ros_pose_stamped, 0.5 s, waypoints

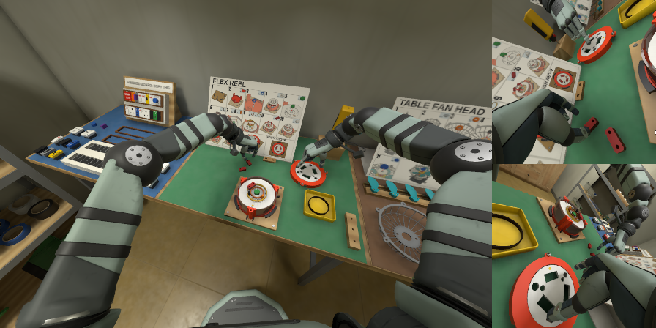R 554 -277 55, 0 1 -100, 2 100 1, 55, tips 13 -7 104, 12 86 105, 5 37 62, -8 34 55. L 630 -49 43, 1 0 -100, -41 91 -1, 15, tips 13 -20 104, 13 -59 105, 5 -36 62, -8 -34 55. Base. Camera 136 -6 520, 69 -4 -72, -6 -100 0
right_pose: {position: {x: 0.5543, y: -0.2770, z: 0.0547}, orientation: {x: 0.012, y: 1.000, z: 0.005, w: 0.002}}
right_gripper: {position: 0.0555}
right_thumb: {thumb_x: 0.0125, thumb_y: -0.0069, thumb_z: 0.1041}
right_index: {index_x: 0.0124, index_y: 0.0856, index_z: 0.1049}
right_middle: {middle_x: 0.0052, middle_y: 0.0368, middle_z: 0.0619}
right_ring: {ring_x: -0.0085, ring_y: 0.0338, ring_z: 0.0553}
left_pose: {position: {x: 0.6296, y: -0.0490, z: 0.0433}, orientation: {x: -0.212, y: 0.977, z: -0.003, w: 0.003}}
left_gripper: {position: 0.0151}
left_thumb: {thumb_x: 0.0128, thumb_y: -0.0197, thumb_z: 0.1042}
left_index: {index_x: 0.0128, index_y: -0.0586, index_z: 0.1053}
left_middle: {middle_x: 0.0053, middle_y: -0.0363, middle_z: 0.0622}
left_ring: {ring_x: -0.0083, ring_y: -0.0338, ring_z: 0.0551}
base: {forward: 0.0000, left: 0.0000, turn_left: 0.000}

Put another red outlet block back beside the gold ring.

right_pose: {position: {x: 0.5544, y: -0.2771, z: 0.0546}, orientation: {x: 0.012, y: 1.000, z: 0.005, w: 0.002}}
right_index: {index_x: 0.0125, index_y: 0.0848, index_z: 0.1051}
right_middle: {middle_x: 0.0052, middle_y: 0.0371, middle_z: 0.0620}
right_ring: {ring_x: -0.0085, ring_y: 0.0338, ring_z: 0.0554}
left_pose: {position: {x: 0.6282, y: -0.0468, z: 0.0152}, orientation: {x: -0.198, y: 0.980, z: -0.002, w: 0.006}}
left_gripper: {position: 0.0091}
left_thumb: {thumb_x: 0.0128, thumb_y: -0.0237, thumb_z: 0.1042}
left_index: {index_x: 0.0128, index_y: -0.0536, index_z: 0.1053}
left_middle: {middle_x: 0.0044, middle_y: -0.0364, middle_z: 0.0624}
left_ring: {ring_x: -0.0083, ring_y: -0.0338, ring_z: 0.0550}
base: {forward: 0.0000, left: 0.0001, turn_left: 0.000}
